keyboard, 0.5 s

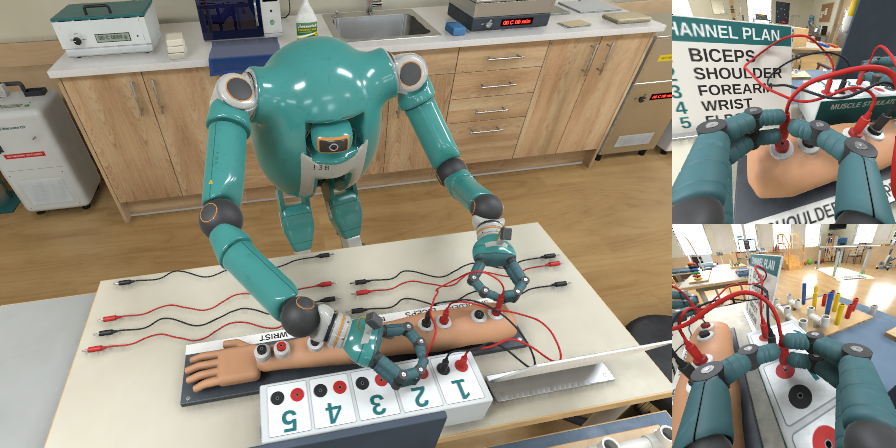R 148 656 366, 94 23 -25, -26 0 -97, 4, tips 0 -12 131, 12 7 131, -12 10 132. L 327 666 506, -9 23 -97, -100 -3 8, 4, tips 0 13 131, 12 -6 131, -12 -10 131. Base. Camera 780, -1 67 74, 100 1 0

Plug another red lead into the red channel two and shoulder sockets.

R> f13 x4 thumb 0 2 -2 index 0 -1 -1 middle 0 -2 -2 L> f13 s1 x4 thumb 0 -3 -3 index 0 3 -2 middle 0 2 -2
